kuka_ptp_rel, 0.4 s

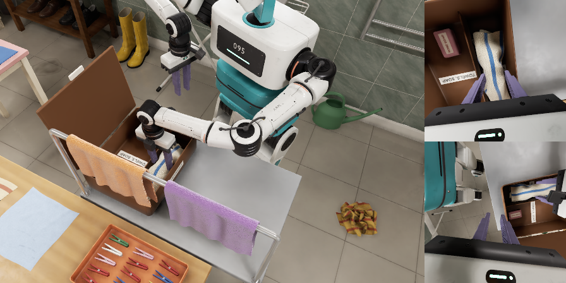R joints 130 39 -109 134 -62 75 -3, 283 -130 242, 0 0 -100, 100 -1 0, 30. L joints 80 1 -90 70 -100 91 85, 478 -25 76, -2 7 -100, -29 95 7, 56. Torso joints 385. Base. Camera 829 547 1066, -44 -42 -79, -72 69 4

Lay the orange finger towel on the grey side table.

R: PTP_REL {A1 -0.01, A2 -0.05, A3 0.01, A4 -0.03, A5 0.01, A6 0.00, A7 0.02}
L: PTP_REL {A1 4.62, A2 4.48, A3 3.91, A4 7.56, A5 3.57, A6 3.53, A7 -1.89}
L: GRIP(52.7)
